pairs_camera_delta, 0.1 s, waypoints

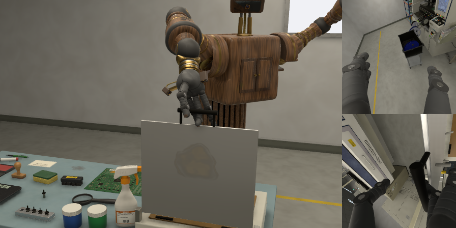R 58 7 1063, 3 88 -48, 51 40 76, 48, tips 0 -29 145, 23 102 129, 0 36 146, -23 102 129. L 1115 -453 1802, 83 54 -12, -46 55 -70, 126, tips 0 76 145, 23 -74 147, 0 -74 147, -23 -74 147. Camera 734, 0 -97 -25

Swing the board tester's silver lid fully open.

R: position x=-24 y=+20 z=-57 rotation rx=-3.4 ry=+7.4 rz=-2.4 grip=-22 thumb thumb_x=+0 thumb_y=-1 thumb_z=+0 index index_x=+0 index_y=+0 index_z=+0 middle middle_x=+0 middle_y=-13 middle_z=+0 ring ring_x=+0 ring_y=+0 ring_z=+0 | L: position x=-1 y=+0 z=+0 rotation rx=+0.1 ry=-0.1 rz=+0.0
